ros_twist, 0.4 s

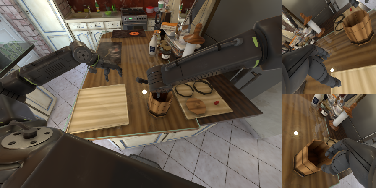R 438 28 233, -1 -2 -100, 97 -25 0, 25, tips 13 21 105, 20 58 106, 6 58 105, -8 34 56, -18 33 50. L 469 302 236, 0 0 -100, -78 62 0, 68, tips 12 1 104, 17 -80 105, 4 -80 105, -11 -80 102, -23 -81 89. Base. Head 18 52. Camera 125 31 611, 58 18 -79, 31 -95 0

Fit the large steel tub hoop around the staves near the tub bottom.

right_twist: {linear: {x: -0.001, y: -0.003, z: 0.000}, angular: {x: 0.00, y: 0.00, z: 0.00}}
right_gripper: {position: 0.024}
right_thumb: {thumb_x: 0.000, thumb_y: 0.000, thumb_z: 0.000}
right_index: {index_x: 0.000, index_y: 0.000, index_z: 0.000}
right_middle: {middle_x: 0.000, middle_y: 0.000, middle_z: 0.000}
right_ring: {ring_x: 0.000, ring_y: 0.000, ring_z: 0.000}
right_little: {little_x: 0.000, little_y: 0.000, little_z: 0.000}
left_twist: {linear: {x: -0.001, y: -0.003, z: 0.001}, angular: {x: 0.00, y: 0.00, z: 0.00}}
left_gripper: {position: 0.068}
left_thumb: {thumb_x: 0.000, thumb_y: 0.000, thumb_z: 0.000}
left_index: {index_x: 0.000, index_y: 0.000, index_z: 0.000}
left_middle: {middle_x: 0.000, middle_y: 0.000, middle_z: 0.000}
left_ring: {ring_x: 0.000, ring_y: 0.000, ring_z: 0.000}
left_little: {little_x: 0.000, little_y: 0.000, little_z: 0.000}
cmd_vel: {linear: {x: 0.019, y: -0.183}, angular: {z: 0.226}}
head: {pan: 0.00, tilt: 0.00}
